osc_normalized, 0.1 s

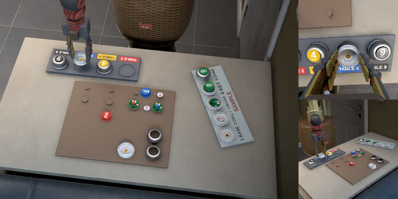R 474 -203 81, 0 0 -100, 6 -100 0, 48. Base. Camera 1612 243 1426, -59 -9 -80, -18 98 2

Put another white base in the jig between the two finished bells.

[-0.001, -0.004, -0.023, 0.000, 0.000, 0.000, 0.38, 0.000, 0.000, 0.000]
